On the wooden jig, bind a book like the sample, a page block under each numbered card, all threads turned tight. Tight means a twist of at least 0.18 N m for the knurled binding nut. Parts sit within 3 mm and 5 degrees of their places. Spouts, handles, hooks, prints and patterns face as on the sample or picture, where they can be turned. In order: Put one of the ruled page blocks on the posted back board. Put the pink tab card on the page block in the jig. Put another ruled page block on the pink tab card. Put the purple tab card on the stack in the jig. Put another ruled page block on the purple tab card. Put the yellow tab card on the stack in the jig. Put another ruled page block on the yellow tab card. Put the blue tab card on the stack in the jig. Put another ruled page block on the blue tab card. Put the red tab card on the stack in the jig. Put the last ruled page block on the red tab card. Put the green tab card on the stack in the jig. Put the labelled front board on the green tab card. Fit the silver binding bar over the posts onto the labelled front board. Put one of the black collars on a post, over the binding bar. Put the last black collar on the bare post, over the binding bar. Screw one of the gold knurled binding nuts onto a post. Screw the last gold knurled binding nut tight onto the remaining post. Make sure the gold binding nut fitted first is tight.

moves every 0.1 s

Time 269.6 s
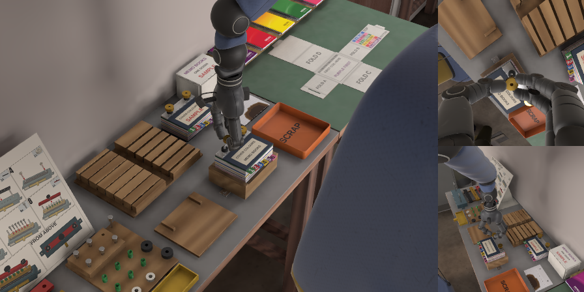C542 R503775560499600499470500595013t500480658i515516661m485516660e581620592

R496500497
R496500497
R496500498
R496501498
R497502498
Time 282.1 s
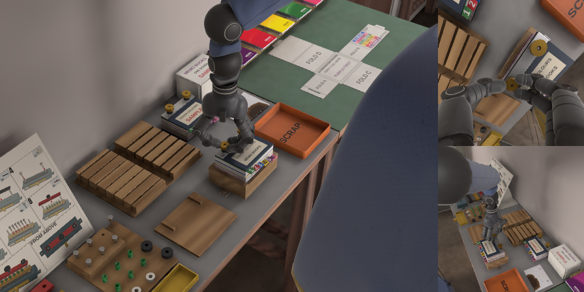C542 R501780560500600500598500481014t500480658i515516660m485516660e586640597

R499499498500552500500
R500499498500552500500e508517503
R500499498500549500500
R499499497500546499500
R499499497500546499500e500506500
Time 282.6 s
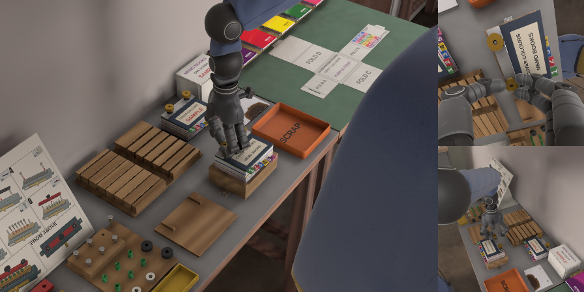C542 R501780560499600500547500411014t500480658i515516660m485516660e591649598

R499499497501549499500
R499499497501551500500e502510500
R500499498500551500500
R500499498500551500500
R500499498500551500500e505516500
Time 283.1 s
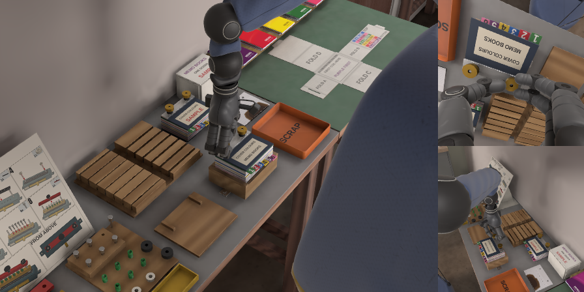C542 R501780560500600500459500409014t500479658i515516660m485515660e593654598

R499499497500551500500
R499499497500551500500e505514500
R499499497500552500500
R499499497500552500500e505511500
R499499497500552500500
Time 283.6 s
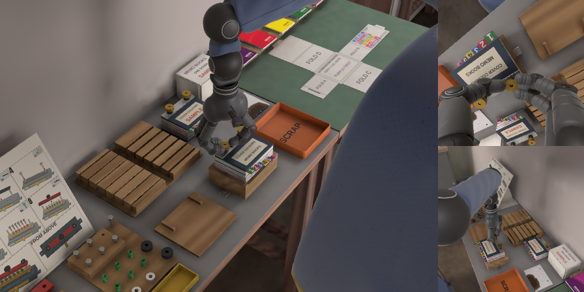C542 R501780560500600500402500478014t500479658i515516660m485515660e595660598

R499499497500551500500
R499499497500551500500
R499499497500551500500e503512499
R499499497501546500500e500501500
R499499497501537500500e495486501
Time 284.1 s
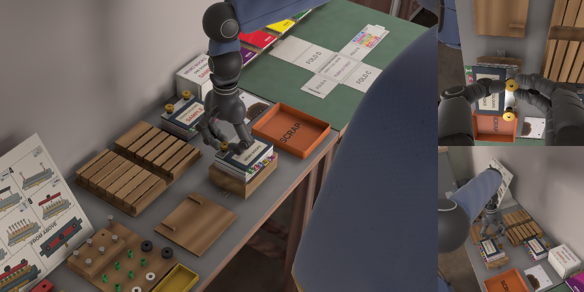C542 R501780559500600500422500562014t500479658i515516660m485516660e596665598

R499499498500525500500e494481501
R499499498
hold
Rt500507498m500493497
Rt500508497
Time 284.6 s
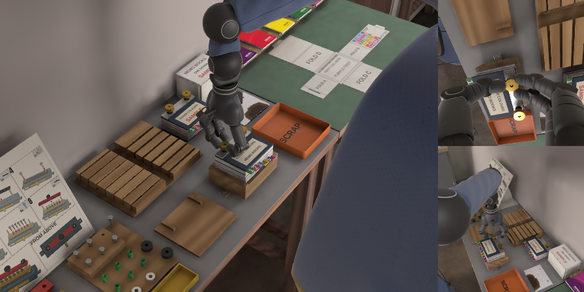C542 R501780559500600500438501578014t500479658i515516660m485516660e595660598

R499499498501500500500
Rt500504498i500496498m500496498
R499499498500499500500t500499500i500499500m500499500
R499499498500498500500t500498500i500501500m500501500
Rt500497500i500503500m500503500
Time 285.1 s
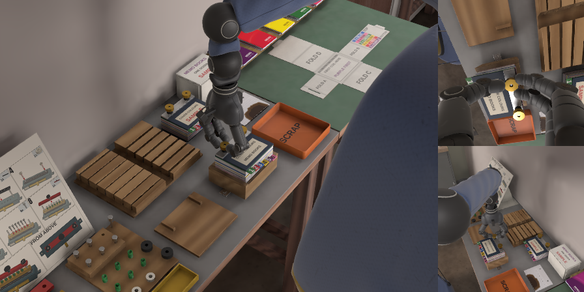C542 R501780559500600500437500578016t500478658i515516660m485516660e594660598

R499499498501493500500t500497500i500504500m500504500
R500499498500482500500t500495501i500508500m500508500
R500499498500469500500i500506500
R500499499500458501500t500499500m500504500e500489501
R500499499500452501500t500501500
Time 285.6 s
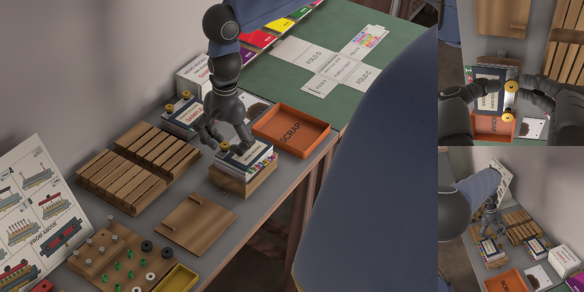C542 R501781559500600500411500547029t500473659i515524660m485524660e593657598

R500498500500450500500
R500499499500449500500e496487500
R499498499500449500500
R500498499500448500500
R500499499500449500500
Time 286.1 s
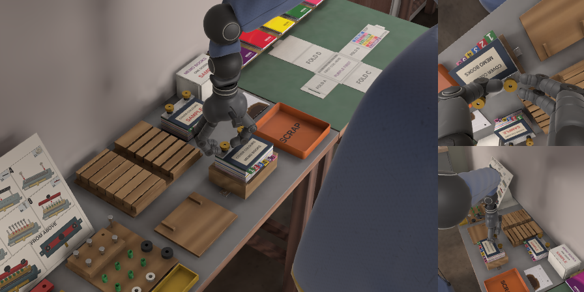C542 R501781559500600500409500458028t500474659i515524660m485524660e591650598

R499498499500449500500
R500499499500449500500e493483499
R499499498500449500500
R499498499500448500500
R500499498500449500500e493486498
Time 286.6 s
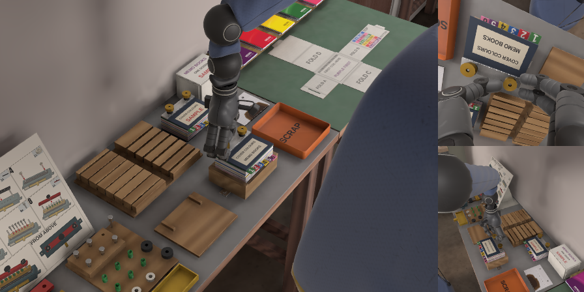C542 R501781559500600500479500402028t500474659i515524660m485524660e587643597

R500498499500449500500
R500498498500449500500
R499499498499449500500e492485497
R499498499499449500500
R500498499500449500500
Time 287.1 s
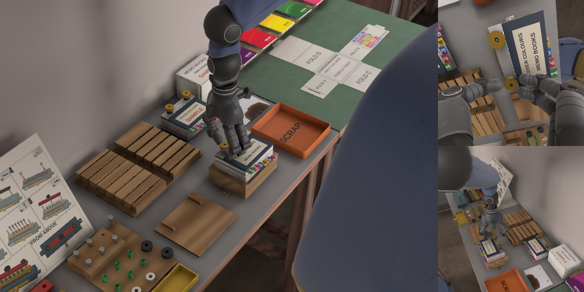C542 R500781559500600499565499424028t500474659i515524660m485524660e583634595

R500498498500449501500e490484495
R500499498500449501500
R500498499500449500500
R500498498500449500500e489484494
R499498499500448500500
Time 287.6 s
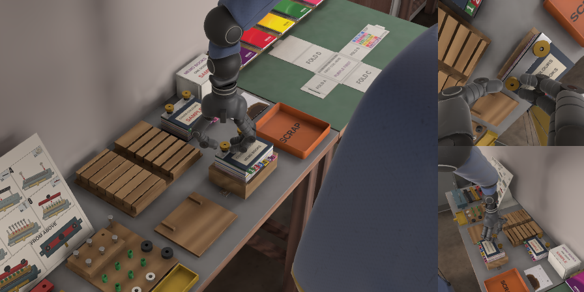C542 R500780559500600500600500506028t500474659i515524660m485524660e577625592

R500499499500448500500
R500499498500448500500e487483492
R501499498500447500500
R500498498500446500500
R501498498499447500500e486483490
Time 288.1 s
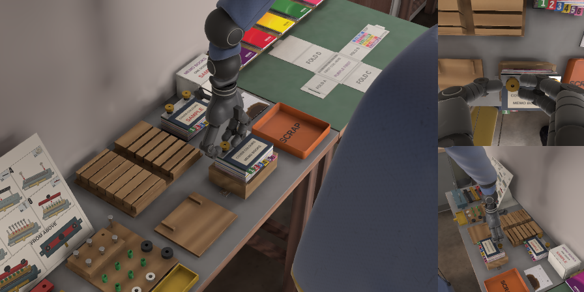C542 R501781559501600500553499585028t500474659i515524660m485524660e570615587

R500498499499447500500
R500498499500448500500t500504500i500496500m500496500
R500499499500456500500t500505500i500495500m500495500e496499498
R501499499500467500500t500505500i500495500m500495500e510512508
R501499500500481500500t500503500i500495500m500495500e516516512
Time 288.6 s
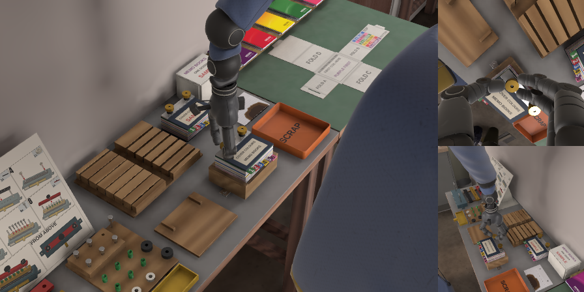C542 R501780559501600500474500596019t500478659i515520660m485520660e566611585

Rt500503500i500495500m500495500e512514509
R499499499500499500500t500498500i500495500m500495500
Ri500495500m500494500
Rt500502499i500499499m500498499
Rt500506497i500498498m500497497
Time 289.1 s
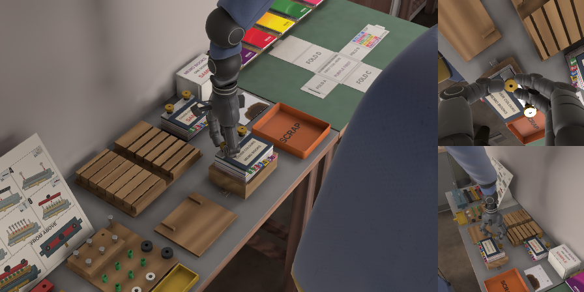C542 R501780559500600500467500595015t500478659i515515660m485516661e569614587

Rt500510496i500496497m500495496
R500499498t500509495i500494496m500493496
R500499498500501500500t500509495i500493496m500492496
R500499498500510500500t500514492i500488493m500487493e512518509
R500498498500522500500t500516492i500487493m500486493e521525514
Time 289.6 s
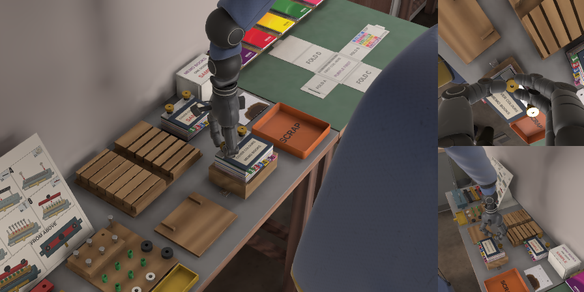C542 R501781559500600500476500597011t500481657i515515659m485516660e571616588

R500498499500536500500t500516491i500486492m500484492
R500499498501545500500t500516491
R499499498501550500500t500516491i500485492
R499499497501551500500
R500499498501551500500
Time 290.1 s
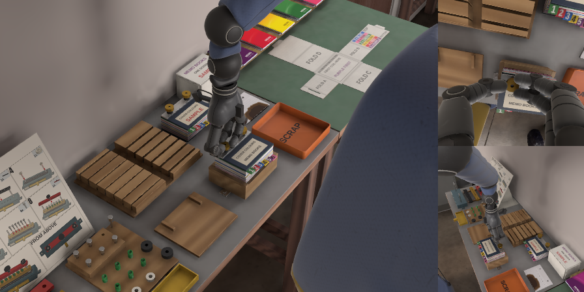C542 R501781559500600500556500583011t500482657i515514660m485515660e579627593

R500499498501552499500e508518505
R500499498501552499500
R500499498501551500500
R500499498501551500500e510519504
R500499498500551500500
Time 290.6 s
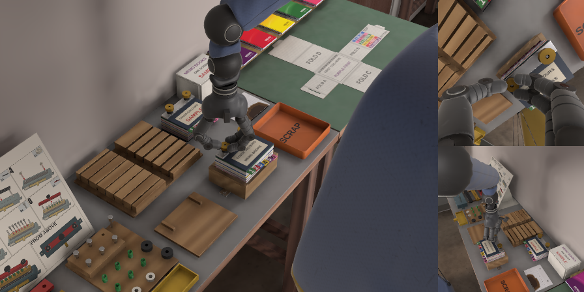C542 R500780559500600500600500505010t500482658i515514660m485515660e584637596

R500499497500551499500e507516503
R500499497500551499500
R500499497501552499500
R500500497501552499500e507518502
R500500497500551499500
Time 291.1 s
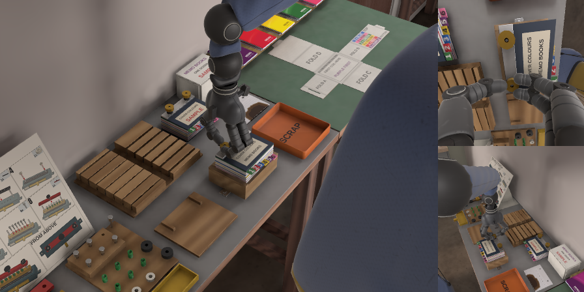C542 R501780560499600500564500423010t500482658i515514660m485515660e589645597

R500500497500551499500
R500500497500549499500e502511500
R499499497500547500500e500504500
R499500497500546500500
R499499496499548500500e506514501
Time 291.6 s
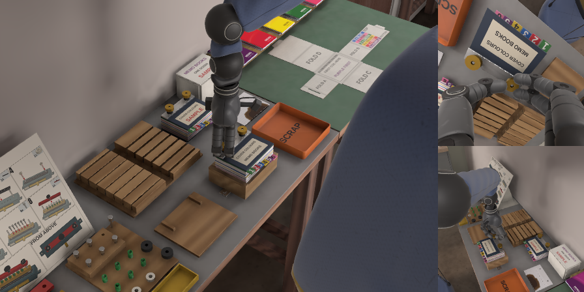C542 R501780560499600501483500402010t500481658i515514660m485515660e591650598

R499499496499550499500e503514500
R499499496499552499500e504515500
R499499496500551500500e505515500
R498499496500551500500e505515500
R498499497500552500500e505514500
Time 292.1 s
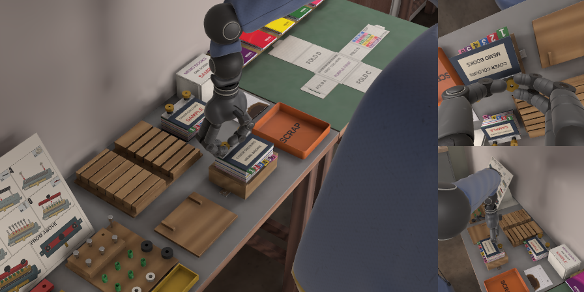C542 R501781560500600501411500455010t500481658i515514660m485515660e593656598

R498499497499551500500
R498499497500551500500
R498499497500551500500e504515499
R498499497500552501500
R498499497500551501500e504512499
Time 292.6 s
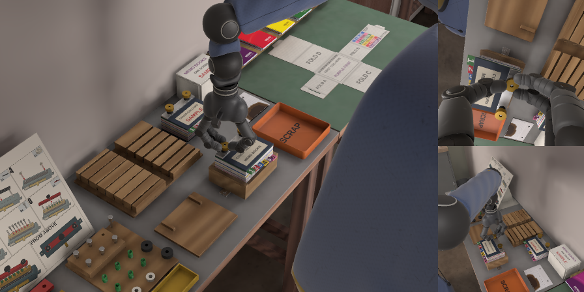C542 R501781559500600500410500544010t500481658i515514660m485515660e596663598

R499499497500544500500e499499500
R499499497500535500500e495484501
R499499497501522501500t500516492e496484501
R499499498
R499499498500502500500t500513494i500488493m500486492
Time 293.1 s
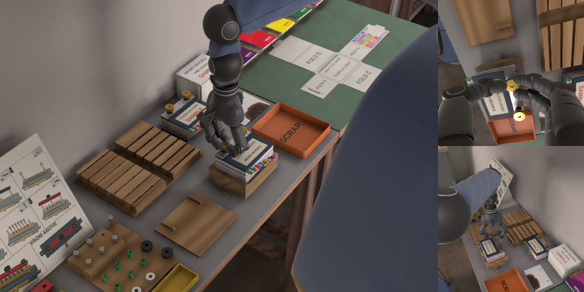C542 R501781559500600500437500578010t500481658i515514660m485515660e594659598

Rt500515493i500487492m500485492
Rt500516492i500486491m500484491
Rt500515493i500487492m500486492
Rt500507497i500494497m500493497
R500499498500499501500t500499500i500500501m500500501
R500499498500498501500t500498500i500502500m500501500
R500500498501498501500t500497500i500503500m500502500
